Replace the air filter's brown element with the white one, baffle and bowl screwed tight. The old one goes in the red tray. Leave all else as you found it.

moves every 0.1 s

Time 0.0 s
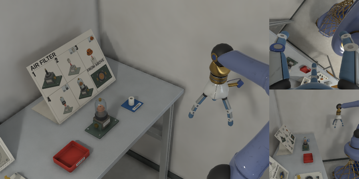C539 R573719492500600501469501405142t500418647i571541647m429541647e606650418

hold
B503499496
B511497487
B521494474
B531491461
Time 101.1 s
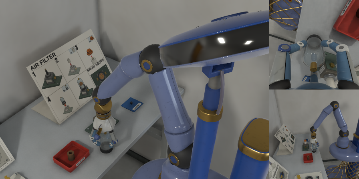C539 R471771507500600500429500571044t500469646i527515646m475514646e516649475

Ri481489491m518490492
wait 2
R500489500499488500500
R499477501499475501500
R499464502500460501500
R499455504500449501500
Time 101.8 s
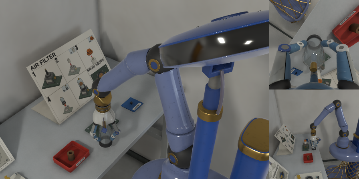C539 R470760507500600500406499534044t500469646i527515646m475514646e521647472

R498450509500444500500
R496451516499443500500
R494455526499443500500i481488491
R493460534499442500500
R491470542500442501500
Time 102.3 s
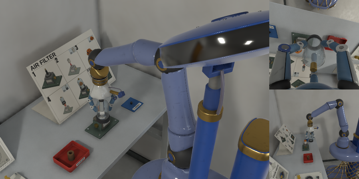C539 R468736519500600500423500436044t500469646i527515646m475514646e527645470

R490481547500443501500e494512534
R491496547500443501500e494516540
R492509541500443501500
R494521528501443501500
R496530515501443502500
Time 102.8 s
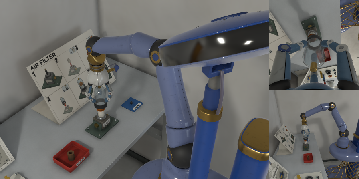C539 R465740539500600499518499402044t500469646i527515646m475514646e524653489

R499533505501444502500t500516494i482487491
R500532501500445501500
R500525500500459501500e506510519
R500518500501475501500e509509518
R500508500501489501500e507506511
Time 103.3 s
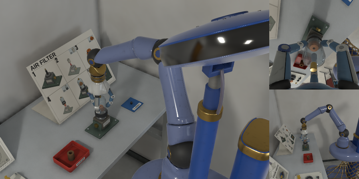C539 R465753540500600500579500439044t500469646i527515646m475514646e527658499

hold
R500500500
hold
hold
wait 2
R500500499
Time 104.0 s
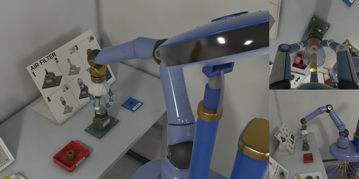C539 R465753540500600500580500439044t500469646i527515646m475514646e528659500

hold
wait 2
R500500500
R500502500
R500504500e503504506
R500505500e504505508
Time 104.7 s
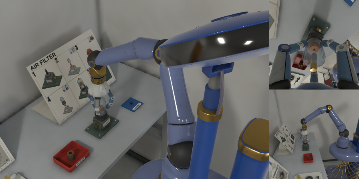C539 R465755540500600500580500439044t500469646i527515646m475514646e528660501

R500505501e503505507
R500505500e503505506
R500504499e502504505
R500500500e499499499
hold
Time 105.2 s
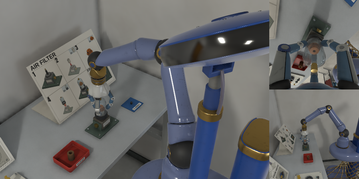C539 R465756540500600500580500439044t500469646i527515646m475515646e530661503

hold
hold
hold
hold
R500500499500524499500
R500500499499548499500i480488491m516489492
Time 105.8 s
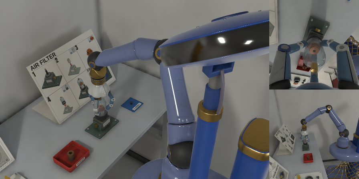C539 R465756540500600501564500423044t500469646i528514646m476515646e528660501

R500500499499558499500
R500500500500559499500
R500500500500559499500
R501500499500559499500
R501500499499558499500
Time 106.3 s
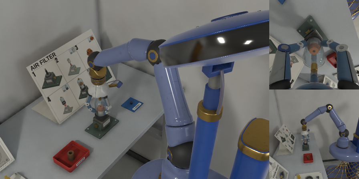C539 R465755540500600501463501407044t500469646i526515646m474514646e523657496

R500500499499559499500
R501500499499559499500i483488492m518490492
R501500499500558499500
R501500499500559499500
R501500499499559499500
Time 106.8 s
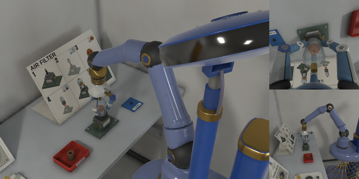C539 R465755541500600501401500490044t500469646i526515646m474514646e518656491

R501500499499558499500
R501500499500558499500
R501500498500559499500
R501500498500559499500i482486491
R500500498500559499500
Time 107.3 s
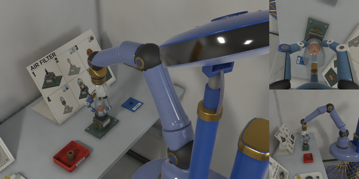C539 R465755541500600500444500583044t500470646i527516646m475515646e513655487

R500500498500558499500
R500500498500558500500
R500500498500559499500e495500495
R500500498500559499500
R500500499500558499500
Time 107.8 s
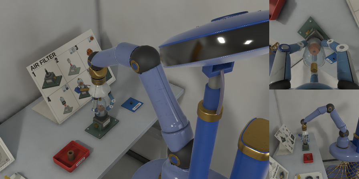C539 R465755540500600500546500589044t500470646i527515646m475515646e509655483

R500500499500559499500
R500500499500559499500
R500500499500559499500
R500500499500558499500
R500499500500558499500
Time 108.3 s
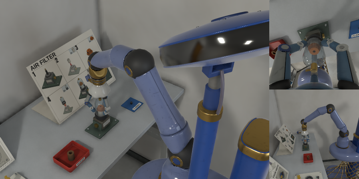C539 R465755540500600500600500502044t500469646i528515646m475515646e504656479

R500499500500559499500
R500499500500559499500
R500499500500555499500
R500499500500535499500
R500499500500513499500i480488492m516488493
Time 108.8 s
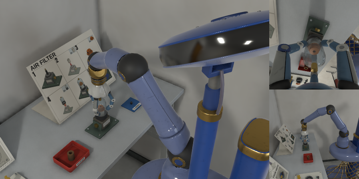C539 R465755540500600501567501426044t500469646i528515646m475515646e499657475

hold
hold
R501500500t500512496i485491494m513491495
R501500500499499500500t500504499i495497498m505497498
R501499500499498500500t500499500i501500500m500501500
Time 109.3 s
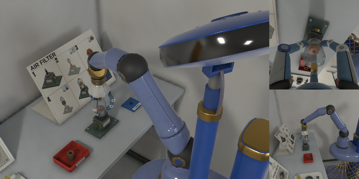C539 R465755540500600500568500426046t500468646i527515646m474514646e499657475

R501500500500493500500t500499500i502500500m499501500
R500500500500474500500t500499500i502500500m499501500
R500500500500453501500t500498500i502501500m499502500
R500500500500444501500t500498500i503501500m498502500
R500499500500442501500i502501500
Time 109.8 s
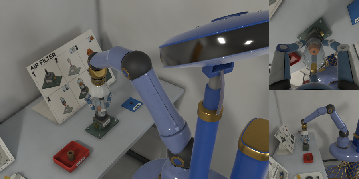C539 R465755540500600500599500486052t500465646i530517646m471517647e502657478

R500499500499442501500m497502500
R500500500499442501500i501501500
R500500500500442501500t500499500
R500500500500441501500
R500499500500441501500
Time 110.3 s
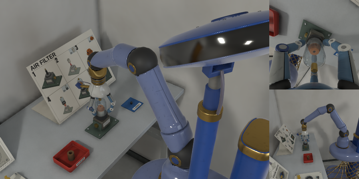C539 R465755540500600500560500580056t500464646i532518646m469518647e507656482

R500500500500442501500
R500500499499442501500
R500500500499442501500
R500499500500442501500
R500499500500441501500
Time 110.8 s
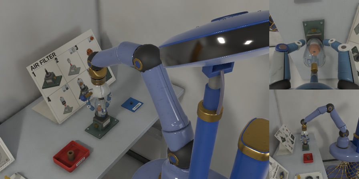C539 R465755540500600501458500591056t500464646i532518646m469518647e511655485

R500500500500441501500
R500500500499442501500
R500500500499443501500
R500500500500442501500
R500500500500442501500e511502510
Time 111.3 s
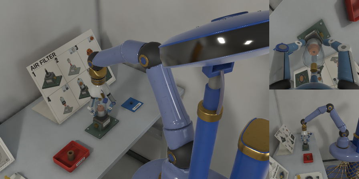C539 R465755540500600500400500507056t500464646i532518646m469518647e516656489

R500500500500441501500
R500500501500441501500
R500499500500442501500
R500499500500442501500
R500500500500441501500
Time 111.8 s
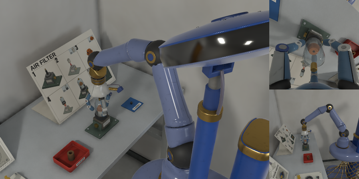C539 R465755540500600500446500416056t500464646i532518646m469518647e521657494

R500500500500442501500
R500499500500442501500
R500499500500442501500
R500500500500442501500
R500500500500441501500
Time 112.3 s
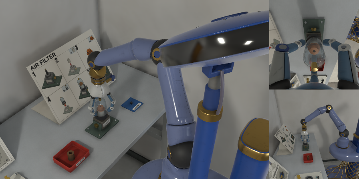C539 R465755540500600500549500413056t500464646i532518646m469518647e526659499

R500500500500446501500t500502500i498499500m503498500e513508515
R500500500500466501500t500507500i493496500m507495500
Rt500511500i490494500m510494500
R500500499500501500500t500511500i490495500m509495500
R500500499500508500500t500502499i495497498m505497498
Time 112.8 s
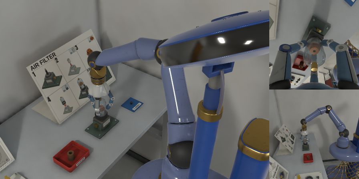C539 R465755540500600500578500437046t500469648i528515648m474515648e530661503

R500500500500527500500t500508496i486493494m513493494
R500501500500547499500t500515493i479489489m520488489
R500500500500556499500
R500500499500558499500m519489491
R500500499500559499500i480491491
